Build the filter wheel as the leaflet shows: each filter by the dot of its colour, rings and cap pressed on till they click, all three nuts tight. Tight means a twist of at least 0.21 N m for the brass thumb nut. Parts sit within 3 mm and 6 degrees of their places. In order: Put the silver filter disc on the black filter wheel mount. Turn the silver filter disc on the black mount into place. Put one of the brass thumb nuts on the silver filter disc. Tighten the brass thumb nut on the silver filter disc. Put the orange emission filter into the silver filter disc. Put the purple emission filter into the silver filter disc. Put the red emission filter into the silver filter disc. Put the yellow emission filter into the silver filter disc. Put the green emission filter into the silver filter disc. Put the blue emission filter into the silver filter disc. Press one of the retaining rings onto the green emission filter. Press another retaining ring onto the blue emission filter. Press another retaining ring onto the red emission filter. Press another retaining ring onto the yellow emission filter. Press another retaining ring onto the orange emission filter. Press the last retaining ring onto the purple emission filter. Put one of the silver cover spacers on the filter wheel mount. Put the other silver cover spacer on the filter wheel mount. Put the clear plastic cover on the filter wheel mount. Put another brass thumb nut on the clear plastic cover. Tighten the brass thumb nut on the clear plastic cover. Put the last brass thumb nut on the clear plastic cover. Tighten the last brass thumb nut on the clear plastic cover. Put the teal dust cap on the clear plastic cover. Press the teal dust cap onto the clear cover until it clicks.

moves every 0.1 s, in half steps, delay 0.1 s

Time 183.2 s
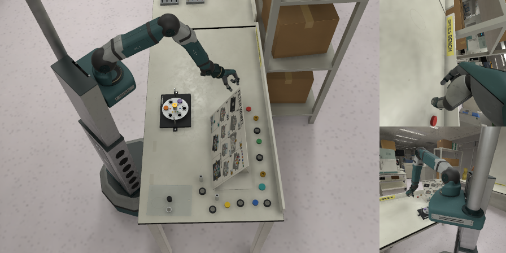C558 R540898555536586463571500570024t515519624i515574625m506543574e463773544

R566506412499516498500
R564506413499516498500
R558504418500514500500
R536502449500508500500
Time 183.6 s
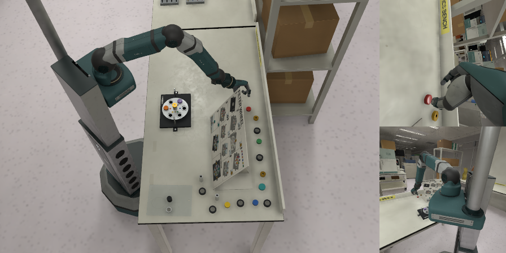C558 R554900537531586459579500561024t515519624i515574625m506543574e467780535

R514500479
R501500497499500498500
hold
hold
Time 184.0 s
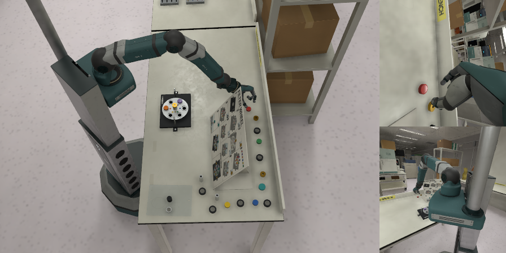C558 R558900530530586458581500558024t515519624i515574625m506543574e468783532

hold
hold
hold
R496526502
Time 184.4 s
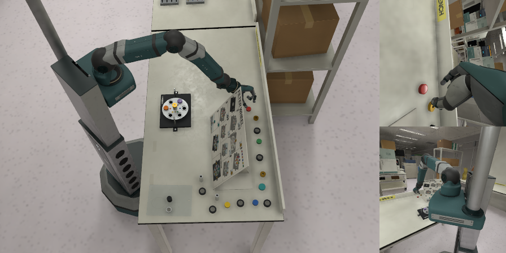C558 R558900530530586458581500558024t515519624i515574625m506543574e468783532

R494550501
R495552503
R498538501
R498526501
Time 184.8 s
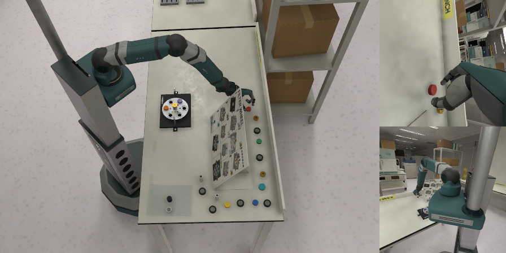C558 R557909530530586458581500558025t515519624i515574625m506543574e469789532

R500518500
hold
hold
hold
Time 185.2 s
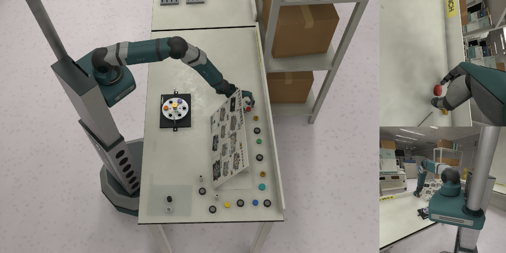C558 R558912530530586458581500558025t515519624i515574625m506543574e470793532

Rt500505500i500496500
hold
Rt500505500i500496500
Rt500504500i500496500
Rt500504500i500496500
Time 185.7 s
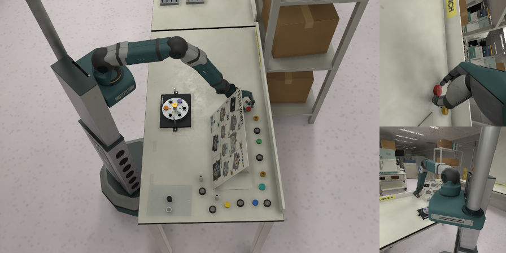C558 R558912530530586458581500558017t515525624i515570625m506543574e470793532

Ri500496500
Rt500504500i500496500
Rt500504500i500495500
Rt500501500i500499500
Rt500504499i500496499m500500499
Rt501508498i501492498m500500497
Rt501510497i501490497
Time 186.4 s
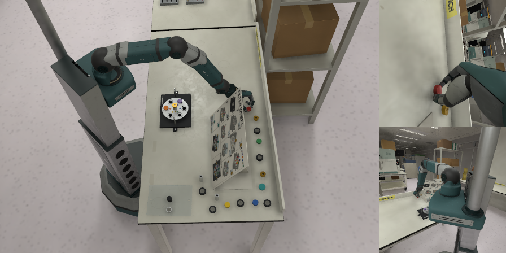C558 R558912530530586458581500558012t515528624i515566625m506543573e470792532

Rm500500497
Rt501510497i501489497m500500497
Rm500500497
Rm500500497
hold
R491484505m500500497
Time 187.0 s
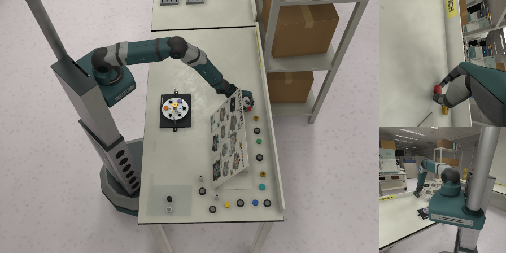C558 R558912530530586458581500558011t515529624i515565625m506544568e470793532

R478454514500498500500
R458444527500494500500
R434462542500492500500m500501497
R420482550500490500500
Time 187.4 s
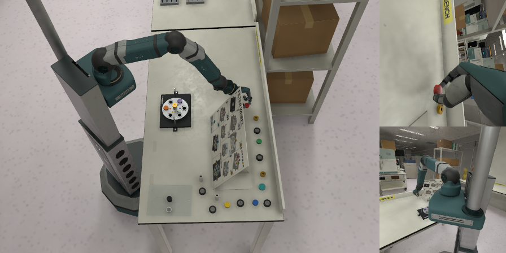C558 R553905533531586459580500560011t515529624i515565625m506544566e468784533

R417490552500488500500
R417490552499488503500
R415490553499488503500
R415490553501488502500
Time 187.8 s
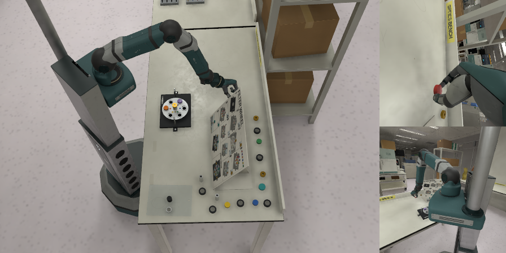C558 R536902545534585461575500566011t515529624i515565625m506545563e464774539

R414490556500486500500
R416488555500486500500
R416488555500484500500
R416490555501484502500
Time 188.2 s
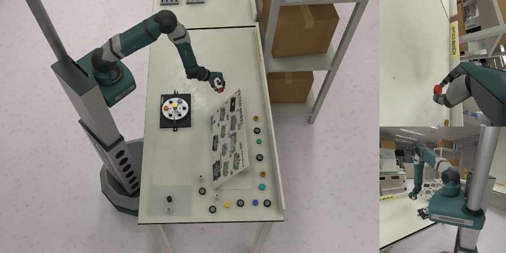C558 R517899558538585465567500574011t515529624i515565625m506545563e458765548

R416490555501484502500
R434492542500486500500
R466496521
R492500507t500510498
